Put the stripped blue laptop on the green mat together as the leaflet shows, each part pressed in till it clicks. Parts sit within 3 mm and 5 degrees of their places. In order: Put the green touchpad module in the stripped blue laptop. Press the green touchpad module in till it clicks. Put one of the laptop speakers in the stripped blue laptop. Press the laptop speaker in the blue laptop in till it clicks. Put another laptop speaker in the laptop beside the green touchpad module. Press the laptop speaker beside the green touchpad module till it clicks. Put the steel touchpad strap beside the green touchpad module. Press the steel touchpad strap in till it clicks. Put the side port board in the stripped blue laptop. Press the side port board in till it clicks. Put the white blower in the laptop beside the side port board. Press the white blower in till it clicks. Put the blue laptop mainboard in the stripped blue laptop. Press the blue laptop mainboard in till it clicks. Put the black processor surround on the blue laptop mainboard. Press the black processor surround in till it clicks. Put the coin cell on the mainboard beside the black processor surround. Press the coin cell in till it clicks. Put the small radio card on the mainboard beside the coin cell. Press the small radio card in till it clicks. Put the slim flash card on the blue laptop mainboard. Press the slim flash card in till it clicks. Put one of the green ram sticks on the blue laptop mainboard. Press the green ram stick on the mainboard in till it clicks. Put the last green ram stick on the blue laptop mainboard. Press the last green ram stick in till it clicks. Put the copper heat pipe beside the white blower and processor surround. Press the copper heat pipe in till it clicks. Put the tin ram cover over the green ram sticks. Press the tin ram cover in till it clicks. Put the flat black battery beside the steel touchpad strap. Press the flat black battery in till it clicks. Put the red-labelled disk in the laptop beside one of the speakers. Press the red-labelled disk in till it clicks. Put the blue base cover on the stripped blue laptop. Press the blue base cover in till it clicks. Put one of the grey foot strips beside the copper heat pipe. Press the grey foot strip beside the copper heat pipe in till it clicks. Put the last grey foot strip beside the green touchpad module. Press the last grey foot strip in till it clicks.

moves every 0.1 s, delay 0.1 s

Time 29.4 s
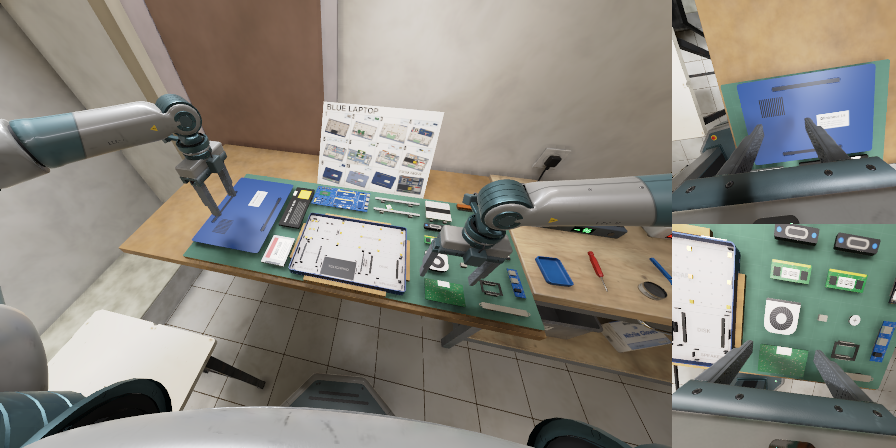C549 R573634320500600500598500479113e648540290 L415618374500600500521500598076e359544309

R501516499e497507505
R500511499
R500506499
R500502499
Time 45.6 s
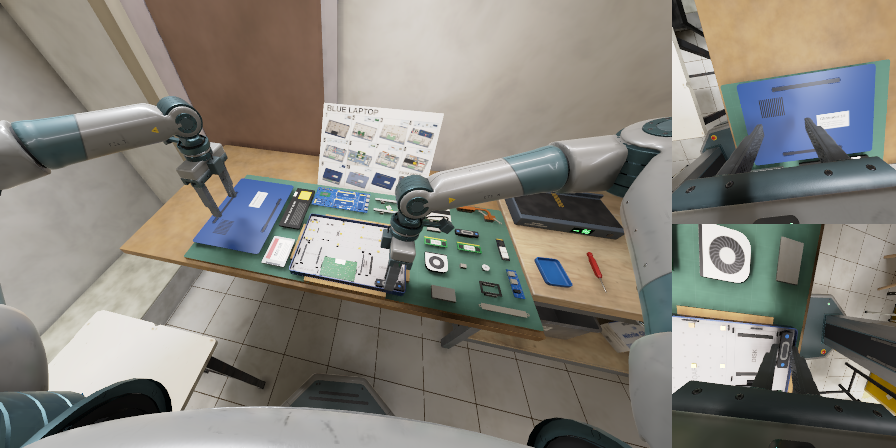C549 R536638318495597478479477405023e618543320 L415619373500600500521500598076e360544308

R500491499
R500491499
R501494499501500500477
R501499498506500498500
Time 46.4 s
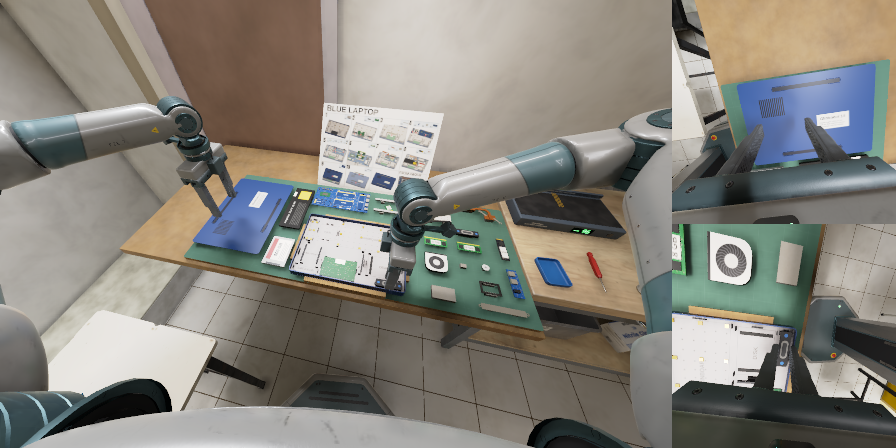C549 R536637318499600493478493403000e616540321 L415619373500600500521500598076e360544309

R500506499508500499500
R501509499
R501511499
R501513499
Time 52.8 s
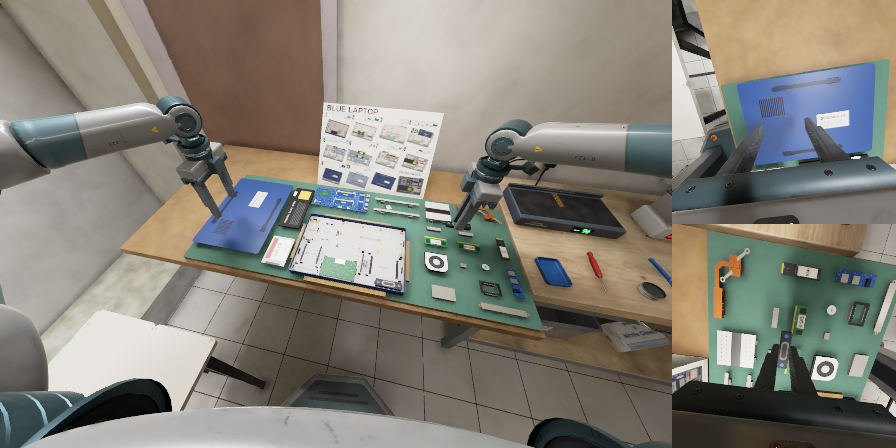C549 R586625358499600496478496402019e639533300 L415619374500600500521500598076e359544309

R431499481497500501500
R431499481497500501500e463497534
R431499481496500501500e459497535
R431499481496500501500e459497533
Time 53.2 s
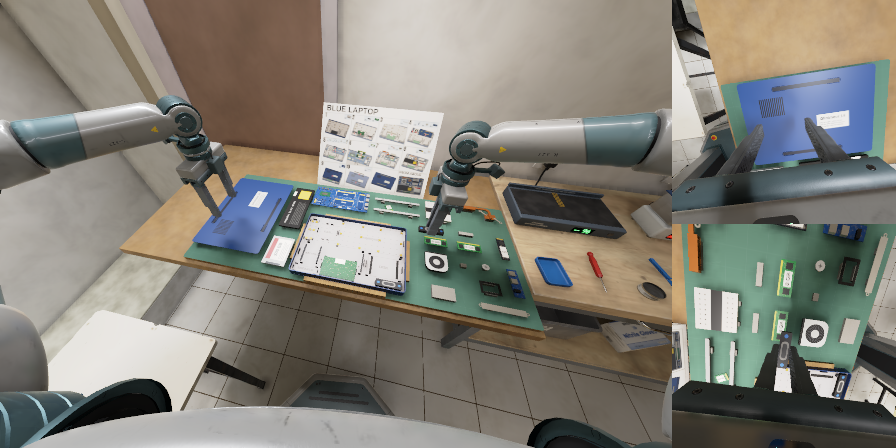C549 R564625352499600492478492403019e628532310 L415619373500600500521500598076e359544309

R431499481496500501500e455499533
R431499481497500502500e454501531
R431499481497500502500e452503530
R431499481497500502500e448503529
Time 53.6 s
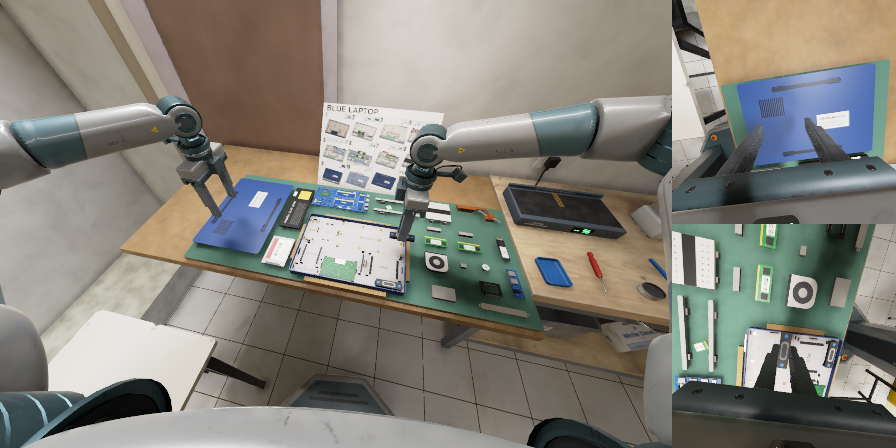C549 R544625347498599489478488403019e618531318 L415619373500600500521500598076e360544308

R431499481496500501500e447502527
R432499481496500501500
R432499481497500501500
R431499481497500502500
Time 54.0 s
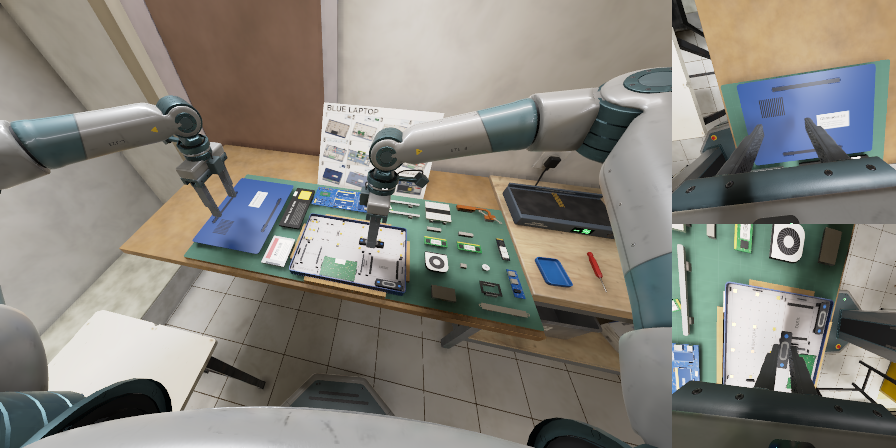C549 R519625341497599484479484404019e596531329 L415619373500600500521500598076e360544308

R432499481497500502500
R433500481497500502500
R435501482497500501500e440507512
R440504483497500501500
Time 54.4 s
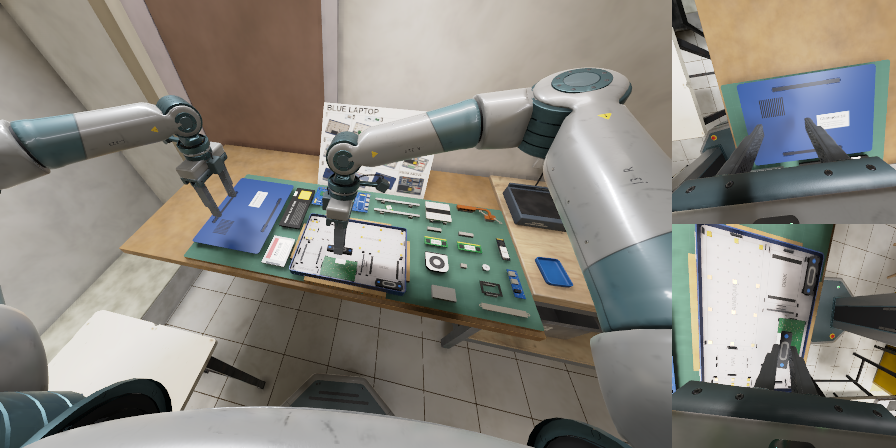C549 R497625335496598481479480404019e577534334 L415619373500600500521500598076e360544308

R447508485
R460515488
R474521492
R487522496500500501500
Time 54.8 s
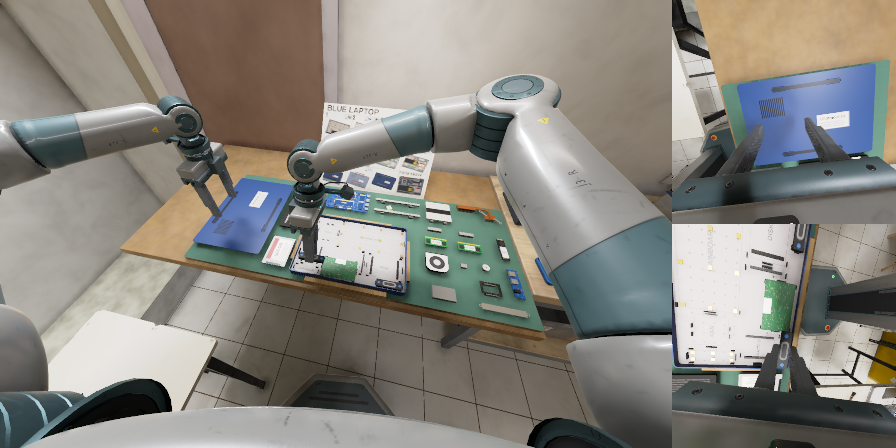C549 R482628331496597478479478405019e565536336 L415619373500600500521500598076e360544308

R495520497
R499512499
hold
hold
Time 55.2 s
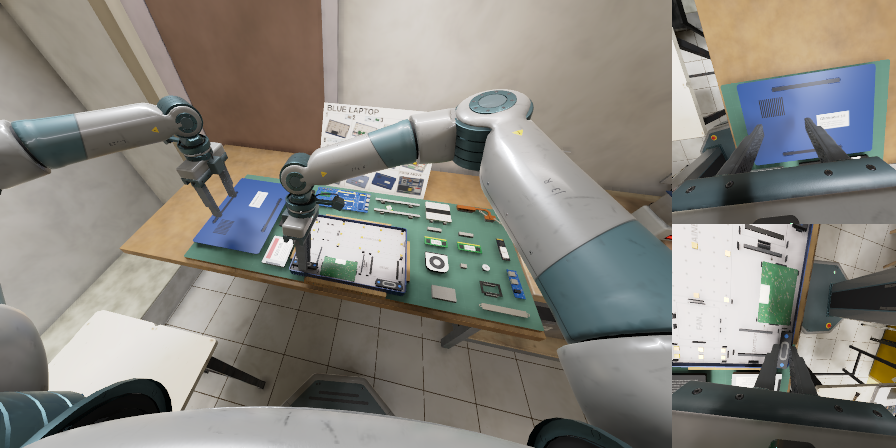C549 R478635330495597478479477405019e561541336 L415619373500600500521500598076e360544308

R501500499
hold
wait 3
R502499498
hold
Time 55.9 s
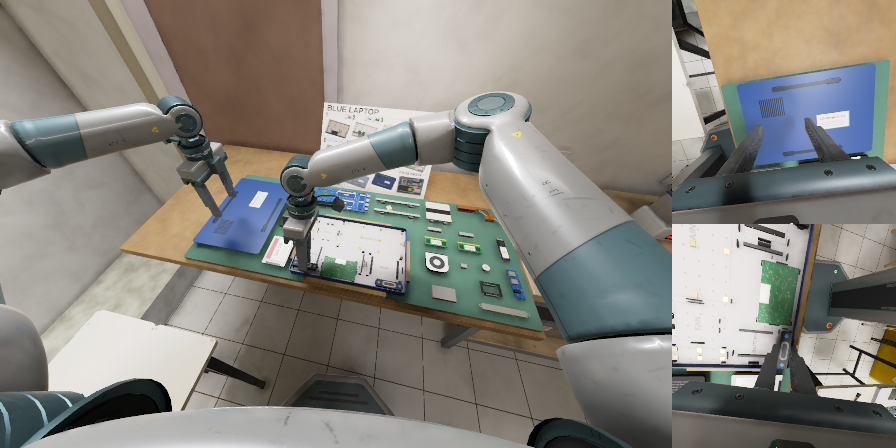C549 R478635330495597478479477405019e562542336 L415619373500600500521500598076e360544308

hold
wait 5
R500502500
R500505500
R500507499
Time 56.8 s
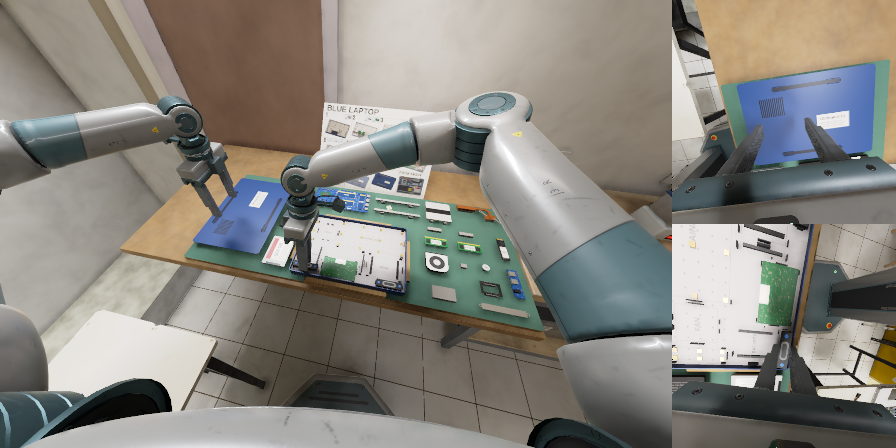C549 R478636330495597478479478405019e561542336 L415619373500600500521500598076e360544308

R501506499
R501505499
R501503499
R501502499
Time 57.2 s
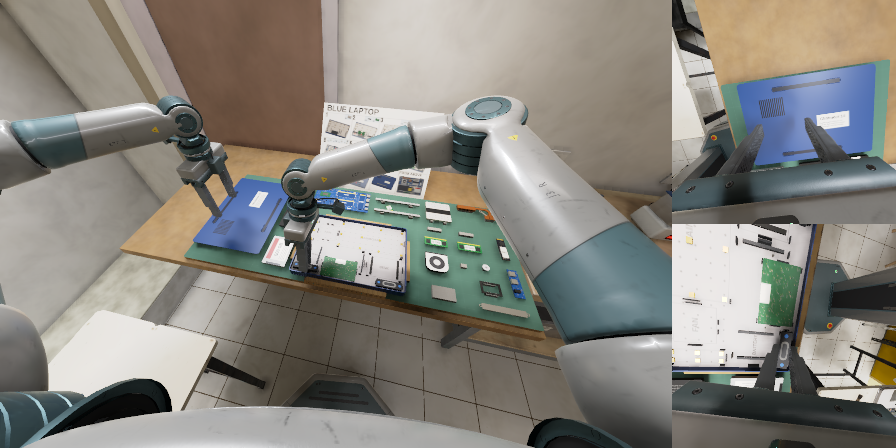C549 R478638330495597478479477405019e561543336 L415619373500600500521500598076e360544308

R501501499500500500504
hold
hold
hold
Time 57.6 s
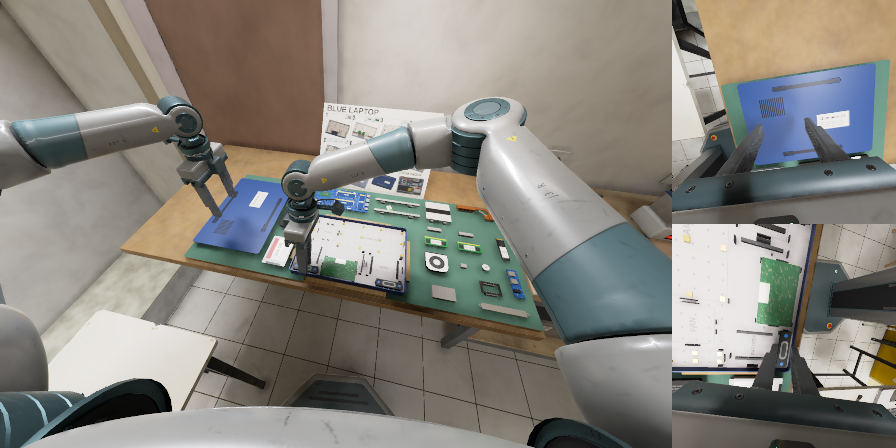C549 R478638330495597478479477405022e561544337 L415619374500600500521500598076e360544309

R501500501
R501495501
R501491500
R501491500
R501493499502500500477
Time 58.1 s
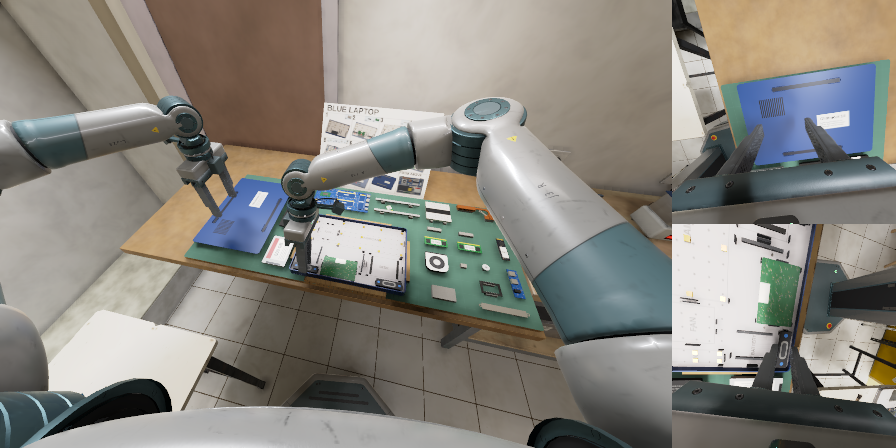C549 R478637331495597478479477405023e561543336 L415619373500600500521500598076e360544309

R501498498506500499500
R501500498512500498500
R501502498517500496500
R501503498518500496500
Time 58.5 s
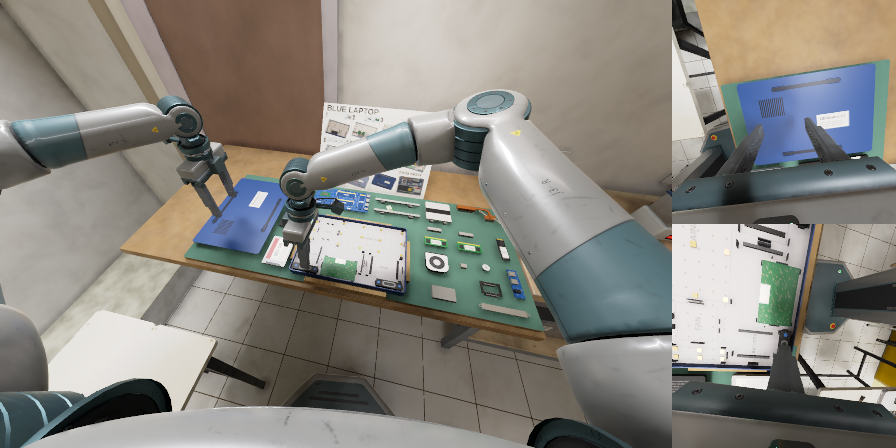C549 R478636330496598483479483404000e560540336 L415619373500600500521500598076e360544308

R501505499514500497500
R501508499e490495499
R502511499e494502500
R502513499
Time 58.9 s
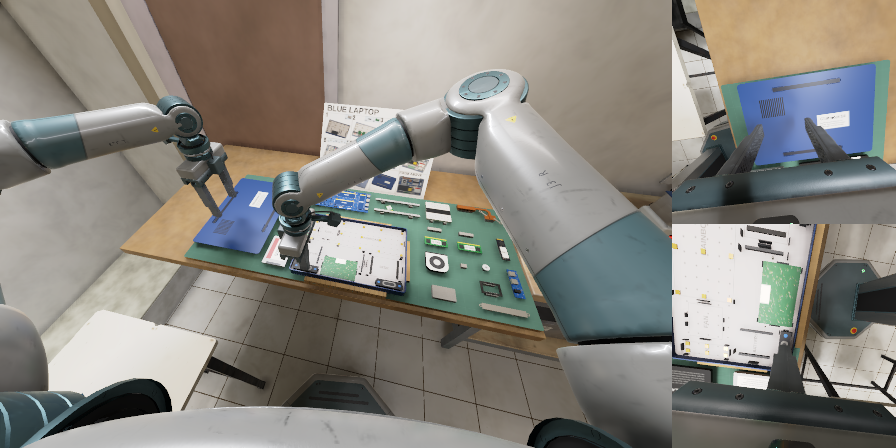C549 R478638330500600500479500402000e555534336 L415619373500600500521500598076e360544309

R502517499
R502520499
R502520498
hold
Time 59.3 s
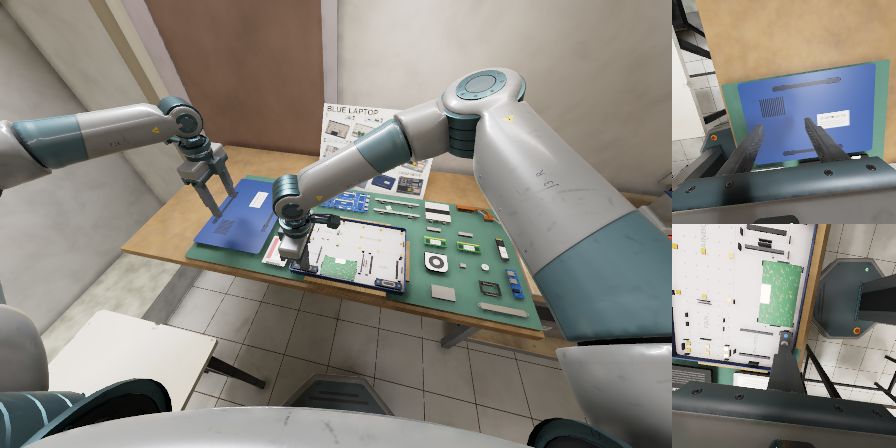C549 R478639331500600501479501402000e554534337 L415619374500600501521500598076e360544310

hold
hold
hold
R502508498
R503495498
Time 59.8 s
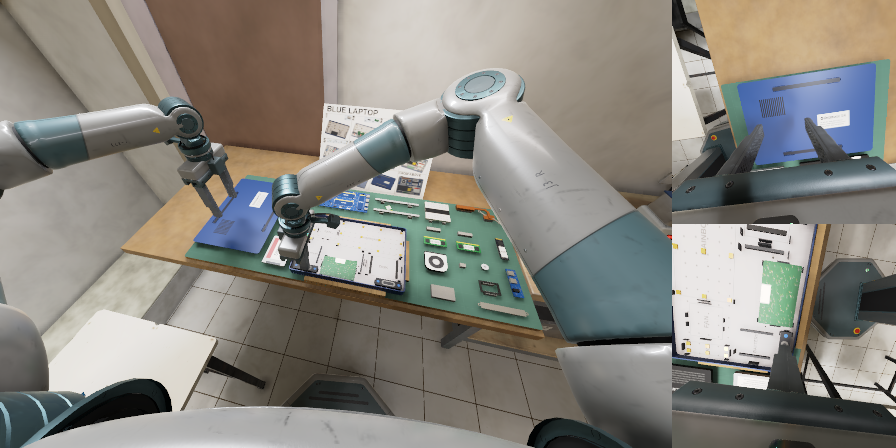C549 R478639332500600501479501402000e554534337 L415619374500600500521500598076e360544310

R508478497
R516462495
R533455491
R550463487e550471493
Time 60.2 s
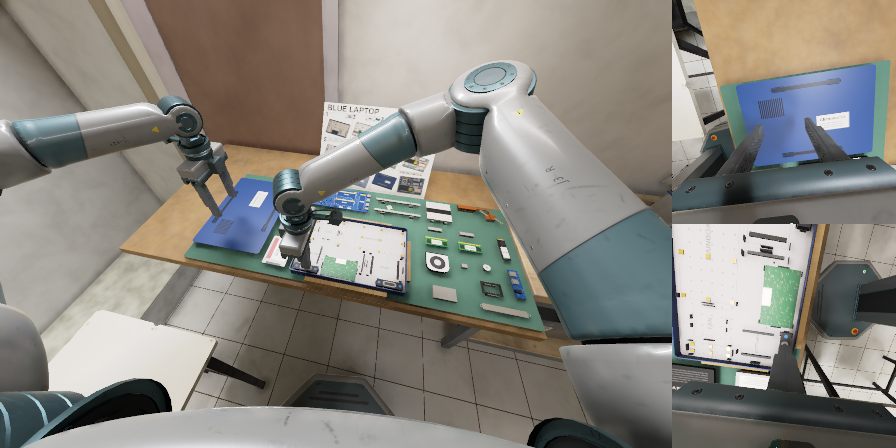C550 R480634330500600500479500402000e558530334 L415619373500600500521500598076e361544308

R563478485e559478491
R569489486499500500510e563485489
R571496486499500500507
R572498486499500499508
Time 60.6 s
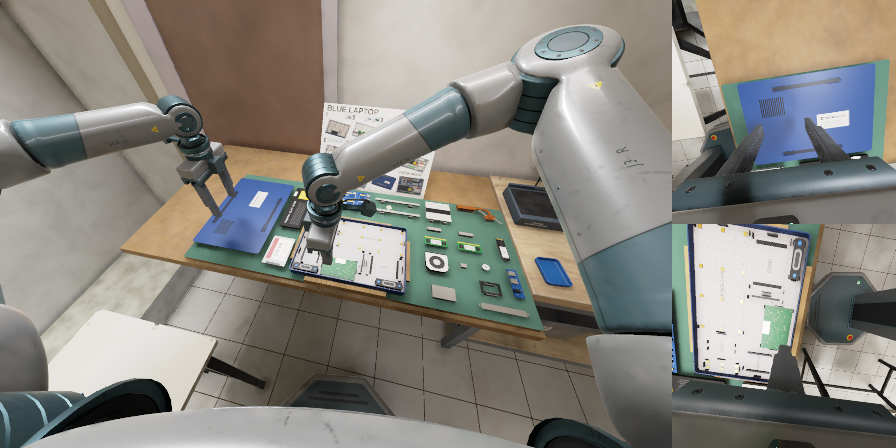C549 R500624326499600500479500402010e580521331 L415619373500600500521500598076e360544309

R573499485
R573500485500500499504e569498475
R573500486e570499470
R573500487500500500503e571500464
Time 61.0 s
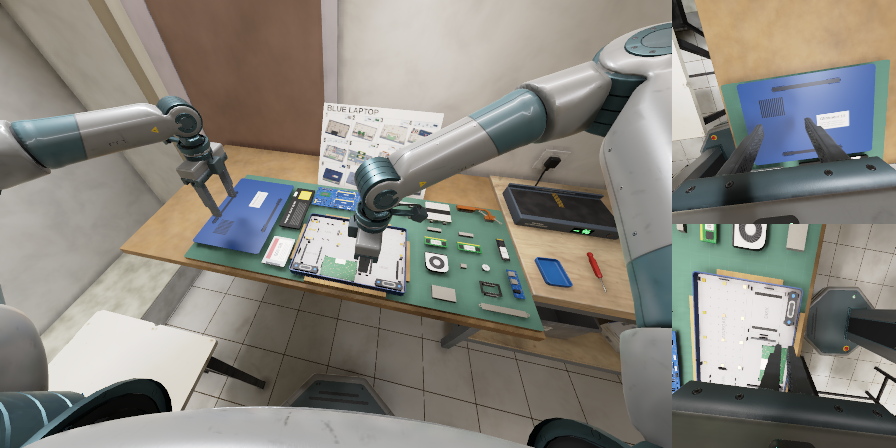C549 R520624322500600500479500402010e598521326 L415619373500600500521500598076e360544308

R573500487e572502459
R573500487499500499504e569503455
R573499486e568505449
R572500485500500499503e567507443
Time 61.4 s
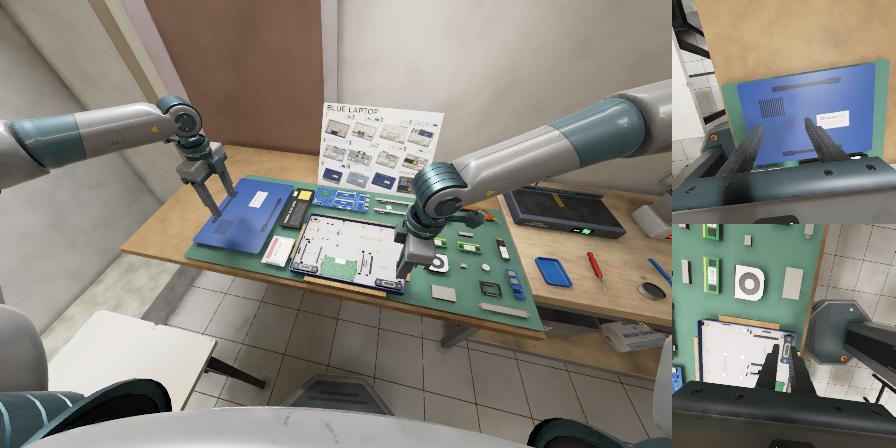C549 R547624318499600500479500402017e627521309 L415619374500600500521500598076e359544308

R571500484e568517436
R571500483500500500504e564525430
R571500481e562529423
R571500480500500499503e555535419
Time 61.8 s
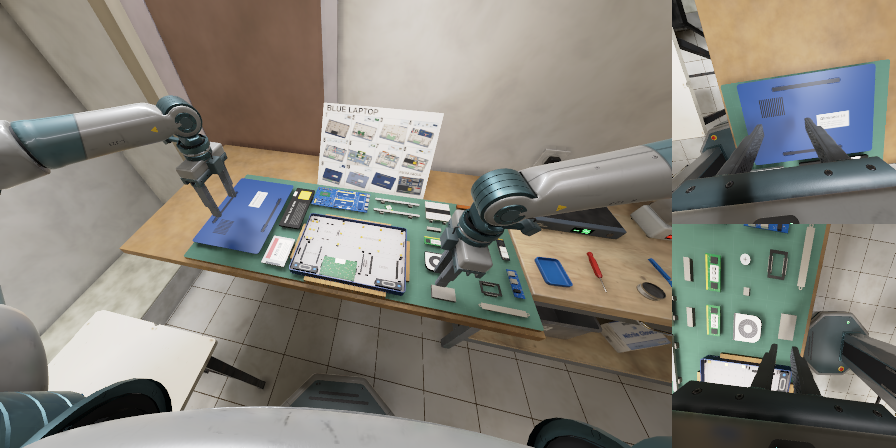C549 R570624314499600500479500402024e649527286 L415619374500600500521500598076e359544309

R570500478
R568501477
R562504477
R554509479
